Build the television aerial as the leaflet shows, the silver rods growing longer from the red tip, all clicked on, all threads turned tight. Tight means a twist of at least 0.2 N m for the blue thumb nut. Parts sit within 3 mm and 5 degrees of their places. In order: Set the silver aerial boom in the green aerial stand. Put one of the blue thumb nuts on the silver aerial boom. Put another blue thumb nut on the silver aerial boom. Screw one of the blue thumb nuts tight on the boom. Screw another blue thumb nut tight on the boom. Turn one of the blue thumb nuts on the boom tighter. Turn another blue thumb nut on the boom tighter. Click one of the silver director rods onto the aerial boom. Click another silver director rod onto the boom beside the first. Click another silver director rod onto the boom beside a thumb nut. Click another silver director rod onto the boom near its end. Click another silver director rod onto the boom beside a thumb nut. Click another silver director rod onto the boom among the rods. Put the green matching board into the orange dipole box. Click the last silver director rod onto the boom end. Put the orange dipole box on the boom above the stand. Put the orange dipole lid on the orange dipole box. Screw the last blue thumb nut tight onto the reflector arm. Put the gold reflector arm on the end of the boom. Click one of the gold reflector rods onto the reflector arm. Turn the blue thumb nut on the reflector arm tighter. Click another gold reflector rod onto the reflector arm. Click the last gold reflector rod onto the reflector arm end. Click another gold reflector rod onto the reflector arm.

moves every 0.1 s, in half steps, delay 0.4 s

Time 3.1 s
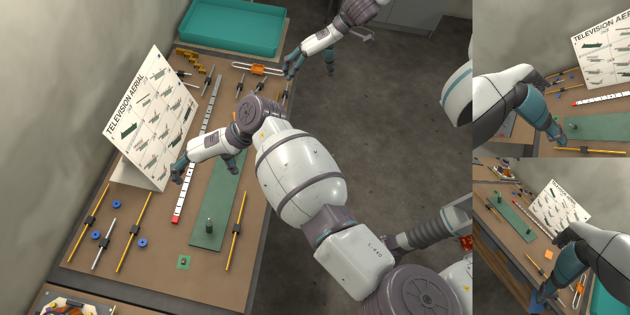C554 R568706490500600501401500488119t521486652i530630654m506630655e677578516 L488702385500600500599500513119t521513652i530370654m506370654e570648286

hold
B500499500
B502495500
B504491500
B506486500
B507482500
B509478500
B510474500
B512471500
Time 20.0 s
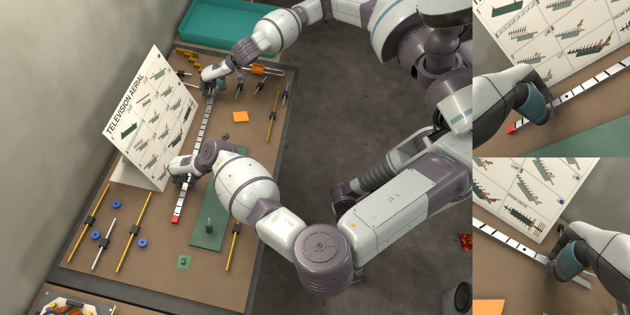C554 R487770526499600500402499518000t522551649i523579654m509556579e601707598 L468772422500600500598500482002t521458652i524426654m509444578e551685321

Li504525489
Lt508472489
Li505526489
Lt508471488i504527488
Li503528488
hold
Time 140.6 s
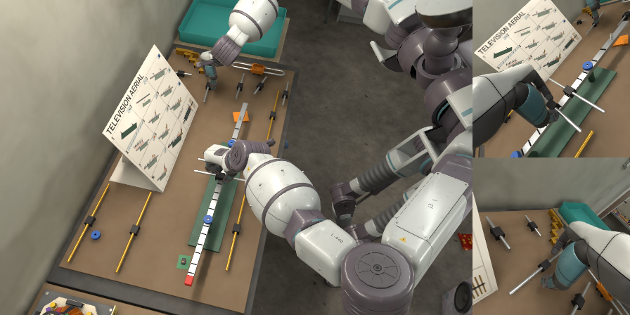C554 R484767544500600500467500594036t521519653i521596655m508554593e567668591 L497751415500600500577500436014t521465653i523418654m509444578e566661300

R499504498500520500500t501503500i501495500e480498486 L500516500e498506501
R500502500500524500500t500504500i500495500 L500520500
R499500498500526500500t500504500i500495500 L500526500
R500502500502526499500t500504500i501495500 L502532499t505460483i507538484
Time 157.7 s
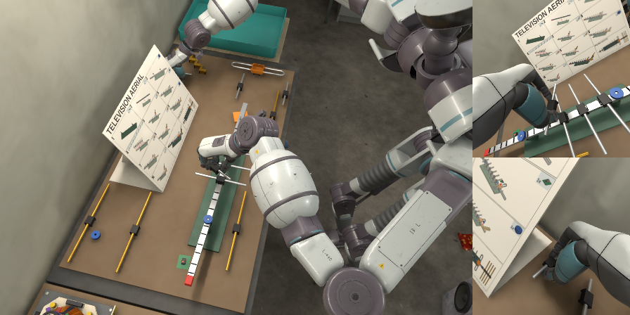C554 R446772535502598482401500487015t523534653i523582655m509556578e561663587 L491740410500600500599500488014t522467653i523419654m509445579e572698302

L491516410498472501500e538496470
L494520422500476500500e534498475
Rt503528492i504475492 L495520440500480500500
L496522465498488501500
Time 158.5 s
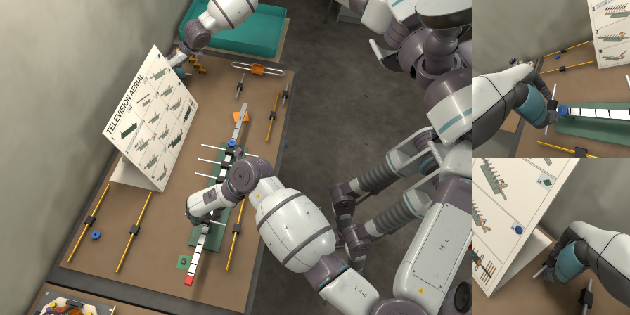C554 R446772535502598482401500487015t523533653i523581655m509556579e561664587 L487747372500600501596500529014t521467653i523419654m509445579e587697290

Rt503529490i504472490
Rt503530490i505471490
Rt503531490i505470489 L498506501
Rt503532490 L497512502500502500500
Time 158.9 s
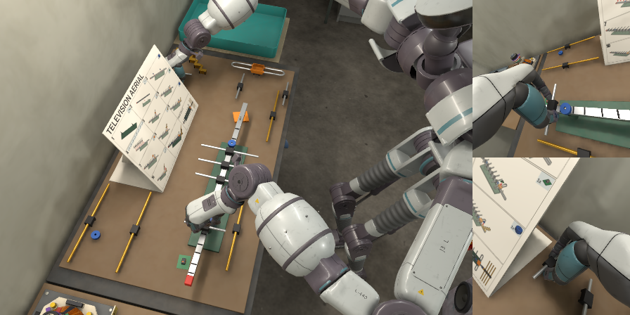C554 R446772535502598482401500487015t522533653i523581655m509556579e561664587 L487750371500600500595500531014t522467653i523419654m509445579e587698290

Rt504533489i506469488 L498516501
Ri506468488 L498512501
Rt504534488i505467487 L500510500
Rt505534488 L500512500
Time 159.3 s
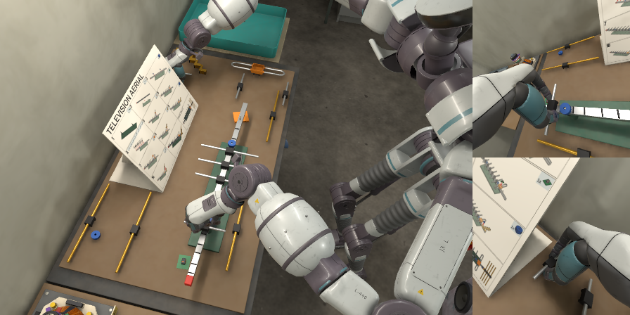C554 R446772535502598482401500487014t522534653i523581655m509556579e561664587 L487751371500600500595500530014t522467653i523419654m509445579e587699291

Rt505528491i503473490m500500499 L500516500
L500520500
Rt505529491 L500522500
Rt505530490i505472490 L500528500
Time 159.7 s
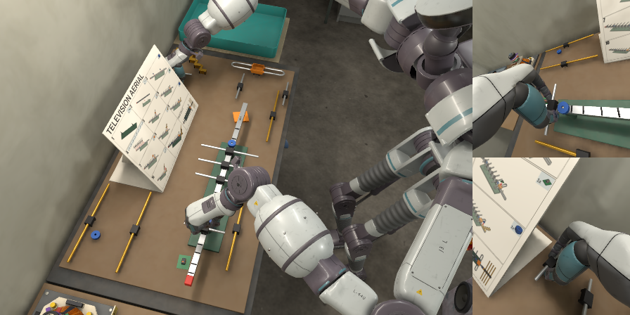C554 R446772535502598482401500487014t520534653i523581655m509556579e561664587 L486753371500600500595500530014t521467653i523420654m509445579e588700291

L500530500
hold
hold
R496484500 L497512499t502479494i503521493e497496499
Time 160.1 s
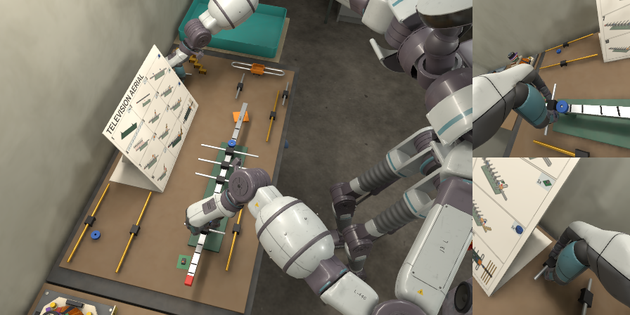C554 R446772535502598482401500487014t521534653i524581655m509556578e561664587 L487755371499600500595501530014t521466653i523420654m509445579e588701291

R496464500 L497500499t501500500i500501500
R504442502 L500498500t500501500i500499500
R521432504 L500496500
R549438513e554476536 L500482500t500499500i500499500
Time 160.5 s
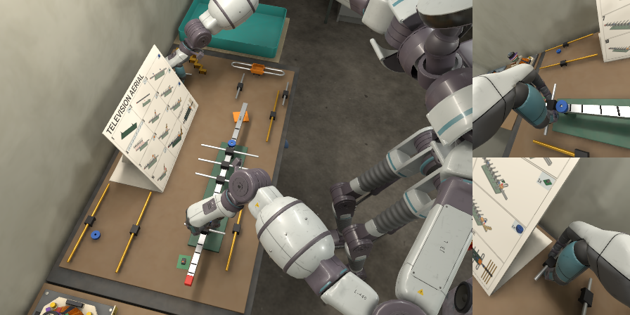C554 R446771535502598482401500487014t521534653i525581655m509556578e562663588 L487754371500600500595500530014t521467653i523419654m509445579e588700291

R574454519t506532489i503469488m500500501 L501464502t500499500i500499500
R590474519t507534488i504467487 L505454513498506501500t500503499i500496499m500500501
R596490513t507538486i505464485 L513458530497510499500t500507500i499492500m500501507
R589498494t507541483i503460481 L525470555496516498500t500509500i499489500m500500507
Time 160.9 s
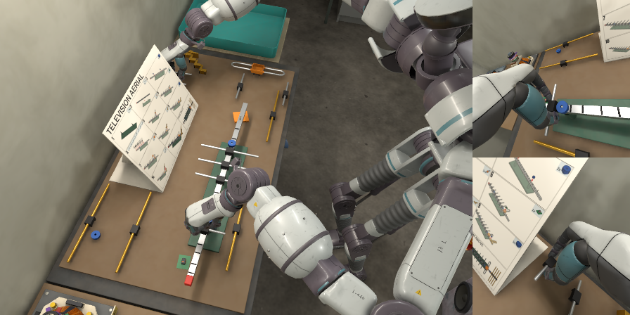C554 R451758536502598482401500487014t521534653i525581655m509556578e570659593 L486753371500600500595500530019t521470653i523417655m509445579e588699291

R574498468t508541483i497458479 L534482577495520499500t500510500i499488500m500500507e470496520
R553496433501498497500t509542483i504458481 L540492590495524499500i499492500m500500507e462500527
R535494410t509543482 L543498596495524499500m500500506e461508532
R518494396e460502484 L547504595495524499500e459514536
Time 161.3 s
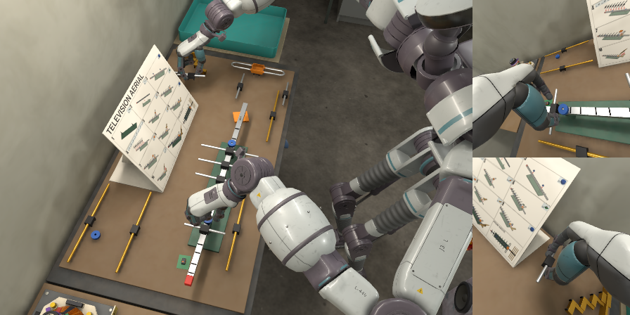C554 R470754538501598482401499487013t520535653i527581655m509556579e589661603 L489744378500600498597500523027t521475653i522410654m509446584e585697291

R504490393e446502476 L547502595495526499500m500500502e458512539
R498492394e435498469 L550506596495526499500e457516544
R492488393498498501500e429492463 L550502596495524499500e456514547
R494492392e426492458 L553506594495524499500e456516552
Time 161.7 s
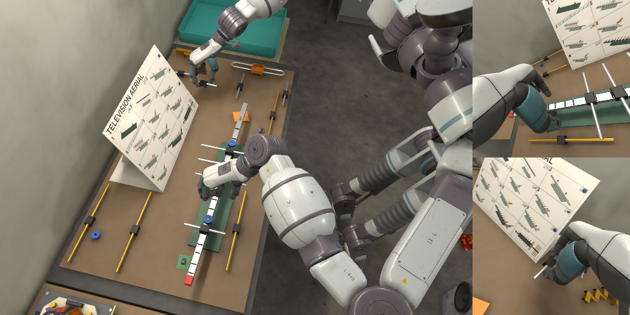C554 R479752521502598483401500486014t522534653i523581655m509556579e587661602 L499743398500600494600501505038t521482653i521402654m509445592e576698298

R495492394e426494453 L552504592496524500500e455514554
R495490394e426496451 L552506592496524500500e456516559
R495488394e426496446 L552506592496526500500e454516564
R495490394e426496442 L553506594496526500500e455516569
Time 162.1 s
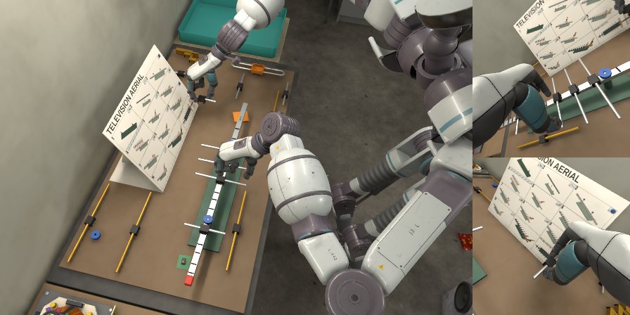C554 R478750497503598482401500485014t522534653i523581655m509556579e572660594 L510744418498599489599500486039t521483653i521402654m509446593e567702309

R498492394500498500500e428498438 L553508594496524500500e456516575
R498488394e431498434 L552508595497524502500e458512578
R498490394e433498430 L552508595497524502500e460512582
R498490394e434498425 L551510593497526502500e464512584
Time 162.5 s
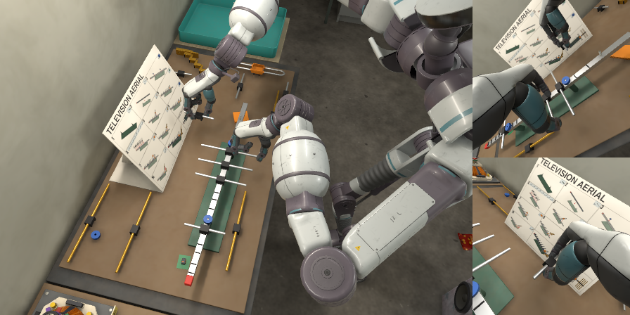C554 R477748474503598482401500485014t522534653i523581655m509556579e556659583 L521745439495599486595500468039t521483653i521402654m509446593e557705323

R498488394e438498423 L549508594495526503500e464510589
R500490395e442500418 L547510595497524502500e469510593
R502488394e446500416 L547512598497524502500e473508592
R500488395e449498414 L546512596497526502500e476506593
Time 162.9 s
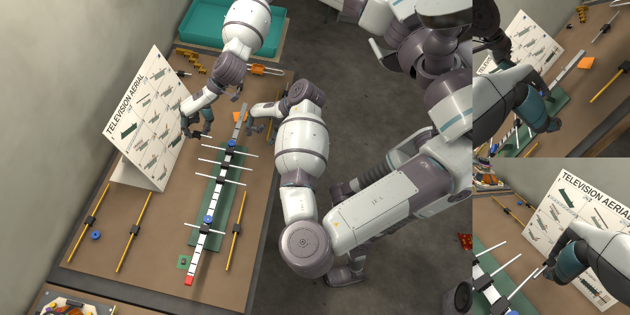C554 R476746451503598482401500485014t522534653i523581655m509556579e541658567 L532747459490598483587500451039t521483653i521402654m509446593e547708341

R502492394498498501500t506543482e452500412 L546510596498526504500e481506593
R502490394e458500409 L544510597498524504500e486504594
R504488393e461500407 L539508598498524504500e489498595
R508490395e464502405 L539510598498526504500e496506591
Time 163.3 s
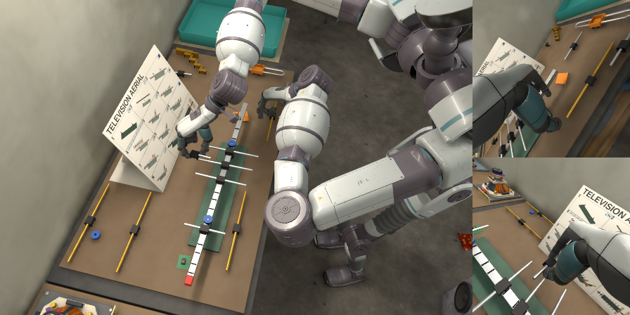C554 R476743428503598483401501485014t522534653i523581655m509556579e529658548 L542750481485597482576499436039t521483653i521402654m509446593e541709362

R508492395e471502403 L538510599498526504500e518546589
R508488393501498502500e475500403 L536510600499524505500e539574589
R511492393e479504401 L536512600500524504500e546578585
R515494396e484504403 L533516594500524504500e546566577
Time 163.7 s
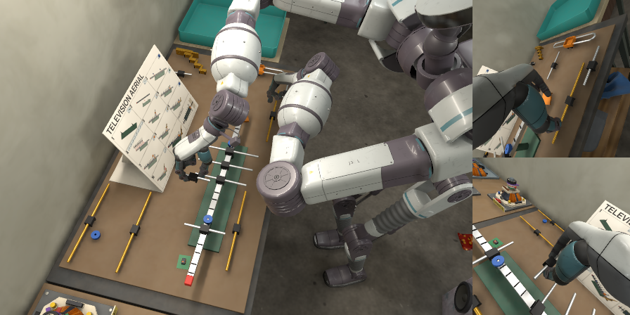C554 R477742405504598482401501484014t522534653i523581655m509556579e520658528 L551752502479596482563499422039t521483653i521402654m509446593e538710383

R516496398498500501500e488506402 L529522585500522504500e551566567
R517504399e492510405 L524530567500520504500e551560547
R515518407e498518410 L518538545500516504500e549560524
R511530428e500524430 L506538522e538548505
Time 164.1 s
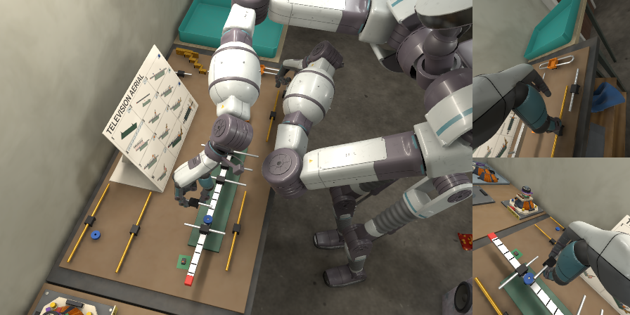C554 R479740382504599483401501483014t522534653i523581655m509556579e515658506 L558754524473595484548499412039t521483653i521402654m509446593e547724403

R508540451e501530451 L501532506503504501500e531542493
R503538477e501526474 L497518499e520528490
R500532493
R500516500 L500500500500500500500
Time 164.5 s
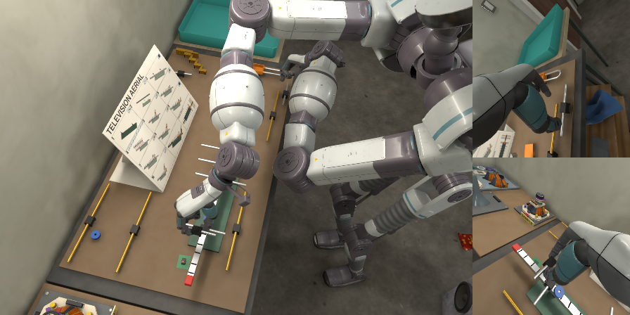C554 R482743362504598483401501483014t522534653i523581655m509556579e515661487 L562761535468594486538499407039t521483653i521402654m509446593e557736411

hold
hold
R501510502500498500500 L499518498t500498500i500502500
R502518503500496500500 L498534497t500495500i500505500e523528488
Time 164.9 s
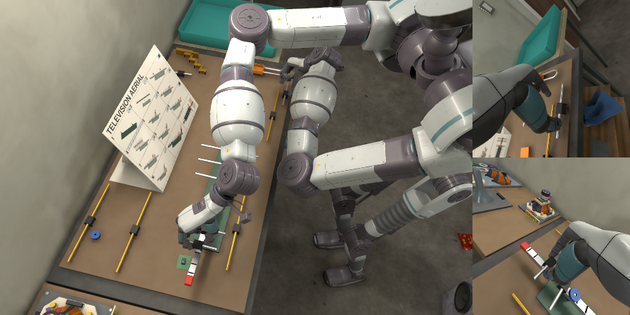C554 R482750359503598483401500483014t522534653i523581655m509556579e515666484 L562764535468594487537500407039t521483653i521402654m509446593e559739409

R499520503 L500536496e533538490
R498512501 L502526499500502500500t500496500i501505500e528530493
R500510500 L500516500500508500500t500497500i501505500e511514491
R500512500 L500508500500512500500t500497500
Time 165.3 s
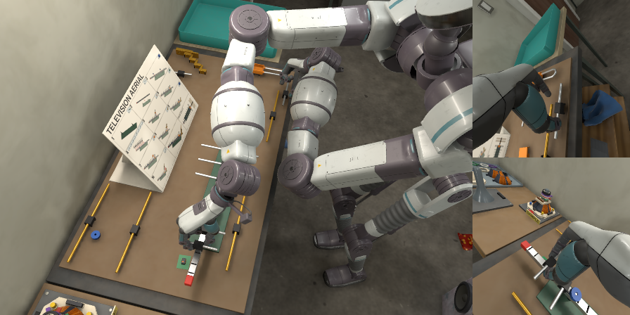C554 R482752359503598483402500482014t522534653i523581655m509556579e515667484 L562767534468594487537500407036t521481653i521404654m509446593e561742408

R500516500 L501504497501518502500t500497500i500504500
R500520500 L501502497500524500500t500497500i500504500
R500520500 L501502497500528500500t500497500i500504500
R500526500 L499500498502526499500t500497500i500504500
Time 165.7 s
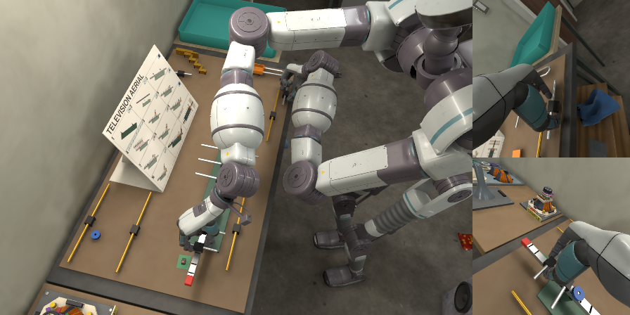C554 R482754359503598483402500481014t521534653i523581655m509556579e515669484 L562771534468594488532499405028t521476653i522410654m509446593e564746406

R500526500 L498500497501516497500t500497500i500504500
Rt505543482 L496500498t500497500i500504500
Lt500497500i500504500
Lt500496500i501504500
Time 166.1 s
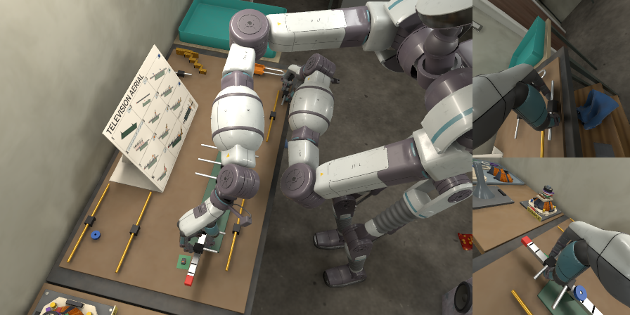C554 R482755359503598482402499481013t522534653i523581655m509556579e515670484 L562772534465594495514500401023t521473653i522414655m509446593e561743401

Lt501494499i501506499
Lt502478494i504521493m500500497
Lt504464488i506535486m500501496
Lt504460485i507538483m500500496
L496500498t504460485i506539482m500500496
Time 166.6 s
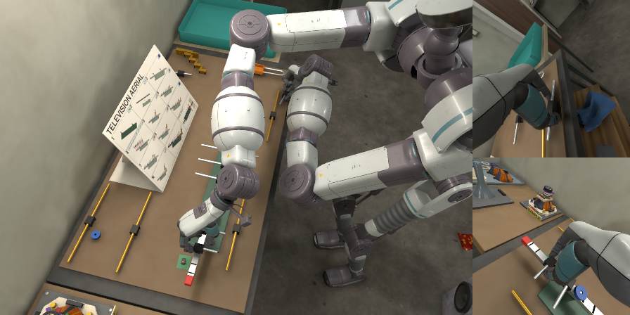C554 R482756359503598482402499481013t521535653i523581655m509556579e515670484 L562772534466594496512500401018t521470653i523418655m509446593e560742401

L495500499m500500496
Lm500500496
Lt505461485m500500496
L496500498
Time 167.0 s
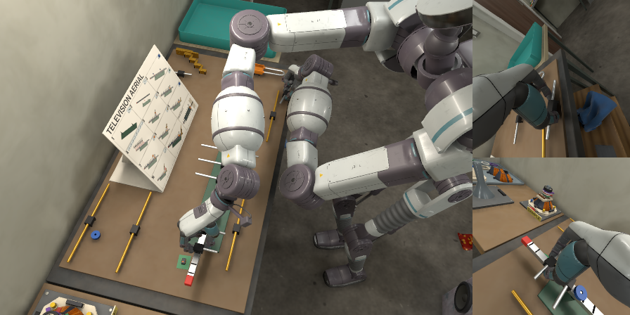C554 R482756359503598482402499481013t521535653i523581655m509556579e515670484 L562772534466594496512500401014t521467652i524420654m509446588e560742401

Lm500500496
R500518500t502523493i503477493e501500497
R500504500t501500500i500499500e500492500
R500496500t500499500i500501500e499492503 Lm500499498
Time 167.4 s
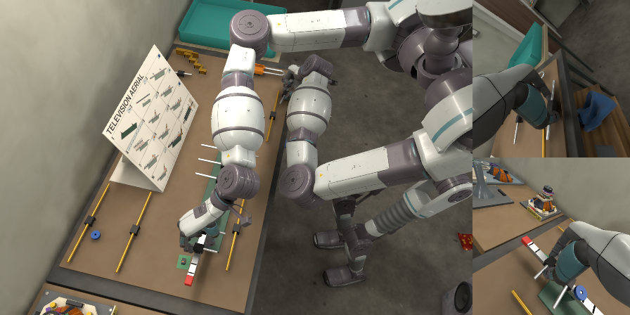C554 R482756359503598482402499481013t521535653i523581655m509556579e515670484 L562772534466594496512500401014t521467652i523420654m509446583e560742401

hold
R499488503t501500500
R500470504i500501500
R498458513500502500500t501496499i499503499m500500501
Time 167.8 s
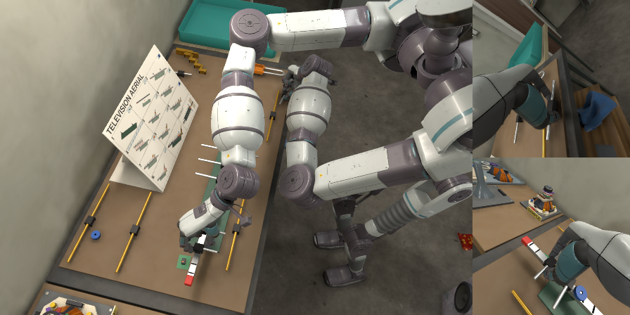C554 R482755359503598483402500481016t521533653i523582655m509556579e515669484 L561772534466594496512500401014t521467652i523420654m509446580e560742401

R495458526500506500500t501493499i499507499m500499506e499468522
R490468550502512499500t500491500i499510500m500498509e498472536
R484478575503518501500t500491500i499510500m500498509e499480554
R480494596503522501500t499492500i499508500m500500507e500488567
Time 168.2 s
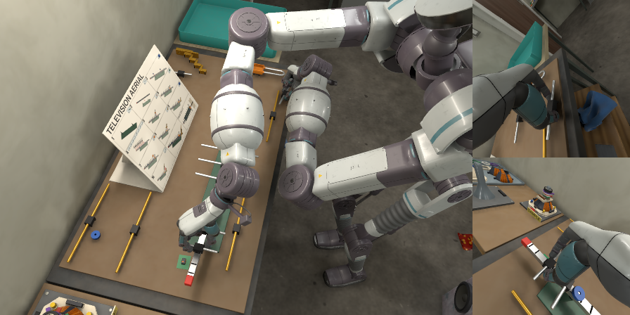C554 R482751360503598483402500481018t521531653i523584655m509556579e515666486 L561771534466594496512500401015t521467652i523420654m509445578e560742401

R479498601502524499500t500495500m500501505e503488568
R481506605503524498500e505494571 L500492500
R483504605504522500500e509494574 L500472500
R489506607504522500500e511494573 L500458496500498500500
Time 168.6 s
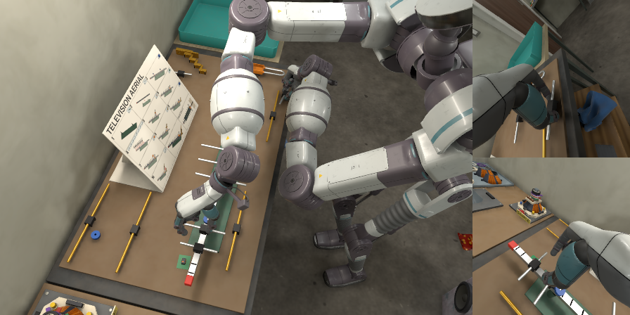C554 R480745372501599483400499492033t521521653i522595655m509553589e515661497 L561771534466594496512500401015t521467652i523420654m509445578e560742401

R492502607503524498500e513492569 L495446487500492500500
R496504607505524497500m500500501e516494570 L483444468500482500500
R498500606504524500500e519494570 L470444446498474501500
R502504606504524500500e520496569 L462452425498470501500e470470457
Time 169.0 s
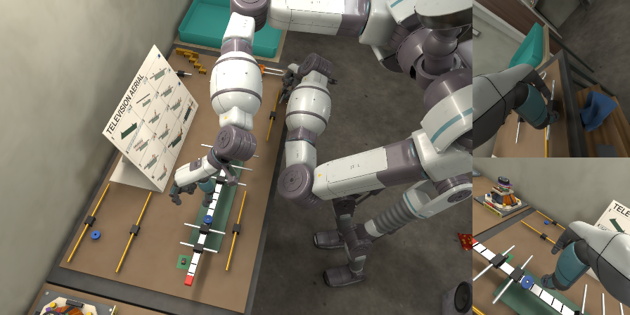C554 R476745396498599485400500509038t521518653i521598654m509554592e516660513 L561767534466594496512500401015t521467652i523420654m509445578e559741401

R505504606505524497500e523496570 L459460415498470501500t506461485i507539483m500499500e452448442
R505500606505522497500e526494571 L452464412498468501500e445432435
R508502607503522498500e529494569 L452472412500468500500e464450435
R512502607503524498500e532494569 L452476412499468498500e486476436
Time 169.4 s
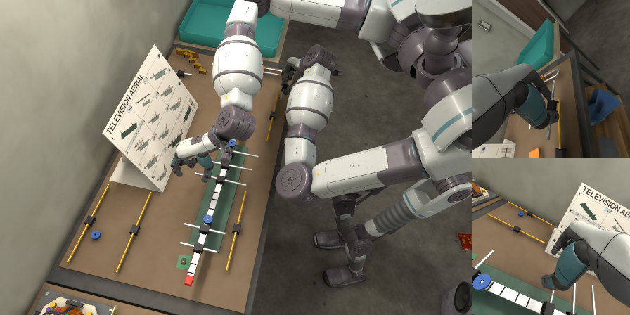C554 R475745419496599487404500527039t522518653i521598654m509554593e520659529 L557756525467594491526500403015t521467652i523420654m509445578e555737396

R514502606503524498500e534498568 L453482409497468499500e500492437
R517502606505524497500e537498566 L452488408498468501500e504498437
R518502605505524497500e539498565 L451492406498468501500e506500436
R522504603503524498500e542500566 L449496407497468499500e509498437
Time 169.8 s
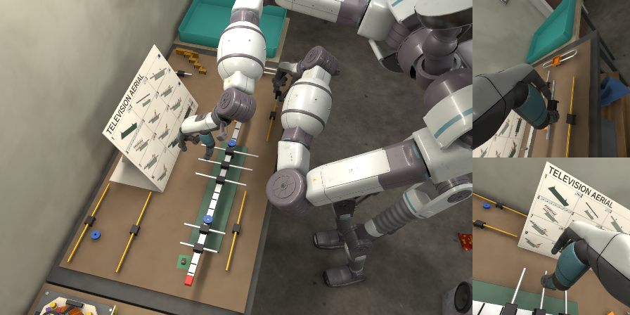C554 R476746443495599490410500543039t522518653i521598654m509554593e527658545 L547748505470594485547501412015t522467652i524420654m509444578e548727382

R525502604503524498500e546500566 L449496407497468499500e512496437
R527502605502522496500e549500564 L450498409498468501500e514496438
R529504604504522495500e551502563 L452498408498468501500e516498437
R531504603505524497500e554502559 L453498405498468501500e517496439
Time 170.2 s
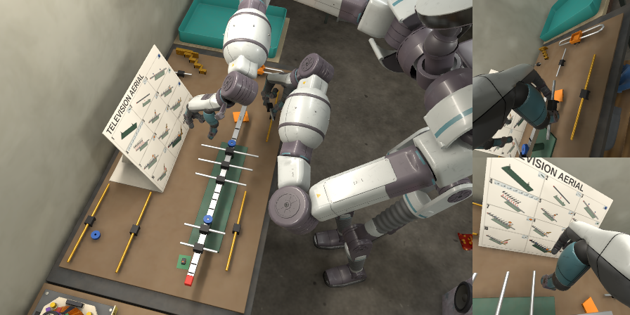C554 R481746466495600493419500559039t522518653i521598654m509554593e536658560 L537745485475594478567501425015t522467652i524420654m509444578e549727367

R532506602503524498500e556504560 L454500404497468499500e518496440
R536508600502524496500e561504559 L454500404497468499500e521494441
R540508599502524496500e563506556 L456500405498468501500e521492441
R544512597502522496500e566510552 L457500404498468501500
